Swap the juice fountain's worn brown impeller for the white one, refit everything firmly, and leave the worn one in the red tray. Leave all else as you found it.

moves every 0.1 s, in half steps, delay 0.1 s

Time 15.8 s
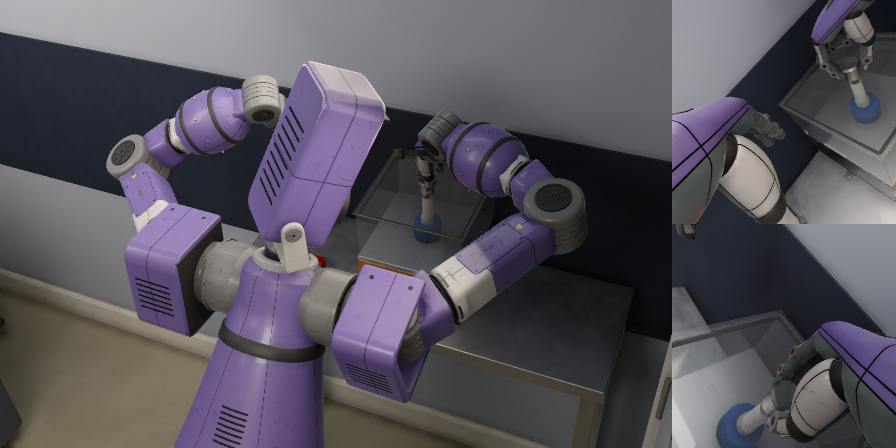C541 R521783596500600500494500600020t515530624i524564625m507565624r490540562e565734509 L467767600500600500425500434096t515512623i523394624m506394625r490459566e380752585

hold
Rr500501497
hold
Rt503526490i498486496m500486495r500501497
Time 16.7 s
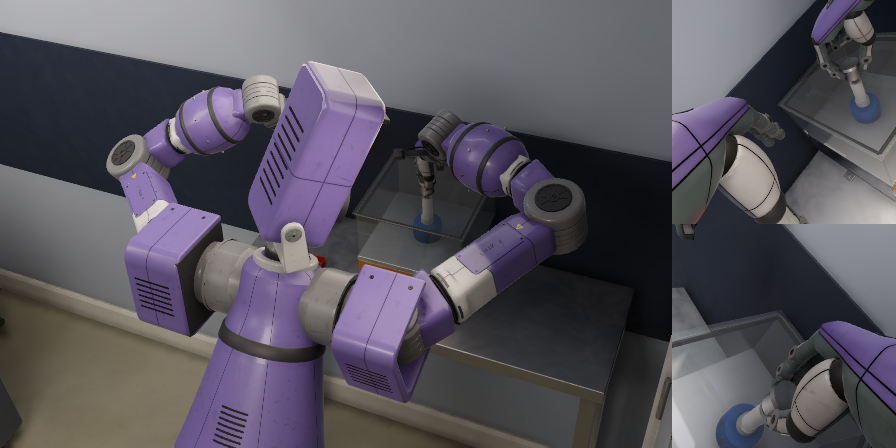C541 R521783596500600500494500600020t515529624i524564625m506564625r490543556e565734509 L467768600500600500425500434096t515512623i523396625m506394625r490459566e380752585

R500472500t502521493 Lt500488501i501514501m500512500
R500460500e494476498 Lt500489500i501512500m500512500
R502456497t502519493i498489496 Lt500489500i500511500m500512500
R522450484t502518494m499489496 Lt500488500i500511500m500512500
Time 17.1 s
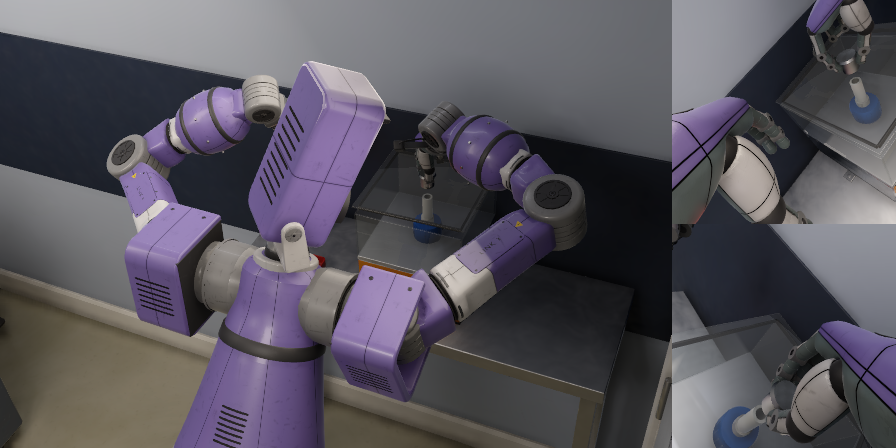C541 R521777596500600500494500600020t515529624i524564626m507565625r490543556e564731509 L467768600500600500425500434075t515499624i524412626m506408625r490459566e380752586

R548450466i498490497m499490496 Lt500493500i500505500m500511500
R570466450t501519494 Lt500495500i500504500m500505500
R585486441t501520494i499490497m500490496 Lt500496500m500503500
R589498439e532518419 Lt499500500i500501500m500501500
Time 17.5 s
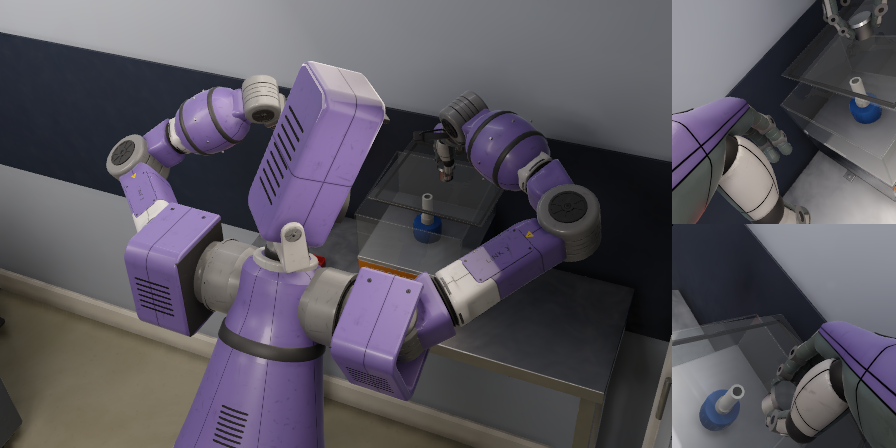C541 R534769587500600500494500600020t516529624i524564625m506564625r490543556e570731496 L467767600501600500425500434054t515489624i524420626m506419625r490459566e380752585

R587500438e526516417 Lt500494500i500503500m500504500r500500499
R590498438e522522419 Lt500498500i500501500m500501500
R590498438e517524422 L503498500t500494500i500503500m500503500
R590498438 L516500499t500501500i500499500m500499500
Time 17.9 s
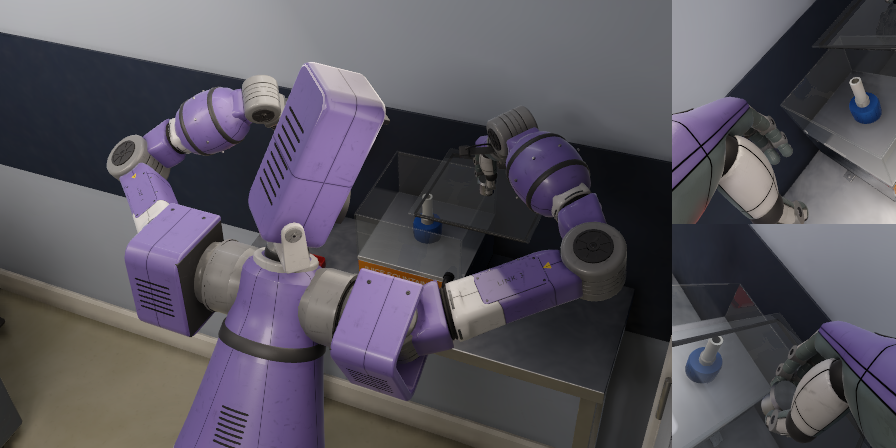C541 R553769574500600500494500600020t515529624i524564625m506564625r490543556e575736479 L467767600501600500425501434048t515485624i524422626m506422625r490459566e380752586

R587500438 L531504499499504502500t500501500
R586510440t501518494 L548506496499506502500r500500501
R584528443 L562508494500506500500
R557558461 L572508494501508498500
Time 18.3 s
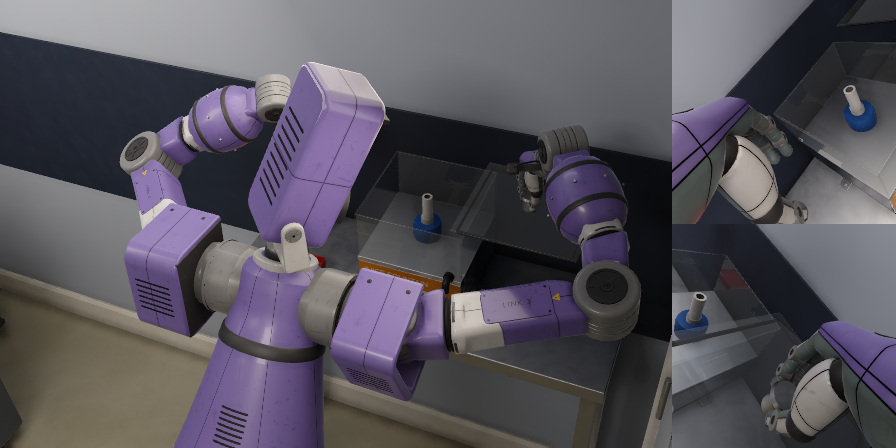C541 R571772561500600500494500600020t516529624i524564625m506564625r490543556e576742465 L476768599500600500423500436050t515486624i524421626m506421625r490460566e389752589

R533586477 L576508495501508498500
R510604493t501520494 L575508494500508500500
R504608498e501522488 L574506496500508500500
R498606499e501518496 L574506496500508500500
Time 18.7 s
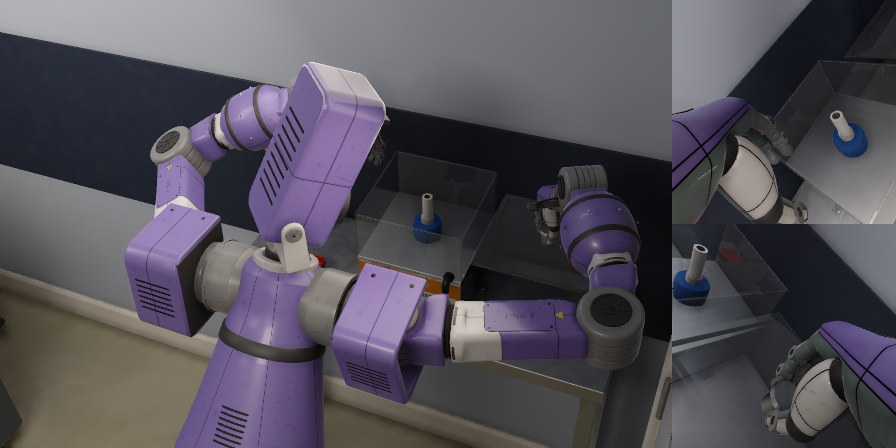C541 R575789558500600500494500600020t515529624i524564625m506564625r490543556e576747461 L490770599500600499420499440050t515486624i524421626m506421625r490459566e400753591

R498608499e501516498 L575508494501508498500
R498608499500502500500e501518508 L575508494501508498500
R500610500 L575508494501508498500
R499608502 L575514494501508498500
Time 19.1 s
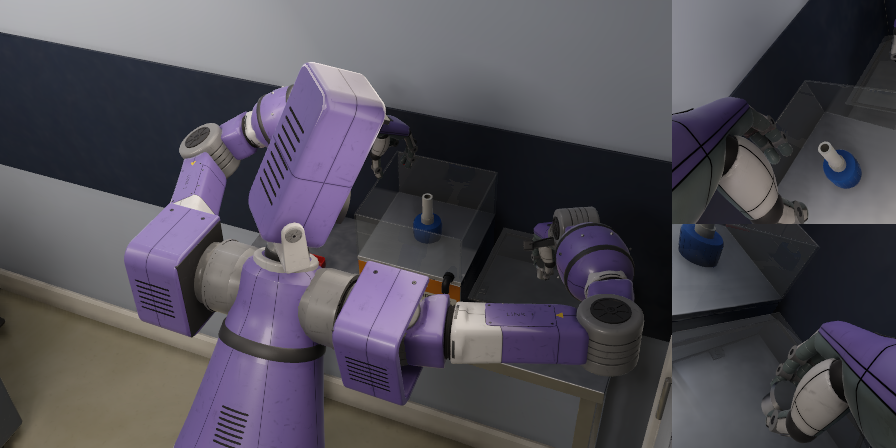C541 R575812558500600499495501600020t515529624i524564625m506564625r490543556e576751461 L506771598500600500416500445050t515486624i524421626m506421625r490459566e414753592

R498608499 L570524493501508498500
R500598500 L556538495500506500500e543512493
R500586500 L540548497500504500500e526516495
R499560502t501519494 L520546500
